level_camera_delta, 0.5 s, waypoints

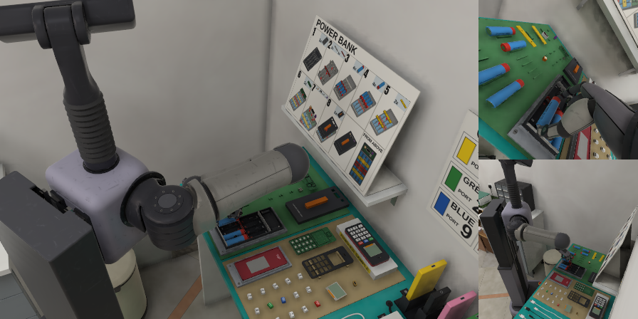R -33 995 839, -1 100 0, 91 1 41, 40, tips 13 3 105, 13 75 106, 5 37 54, -8 35 48. Base. Camera 1052, 0 67 74, 100 0 0

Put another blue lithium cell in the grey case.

R507506486499500500485t501517499i501483500m500501499r500501499 B500500500
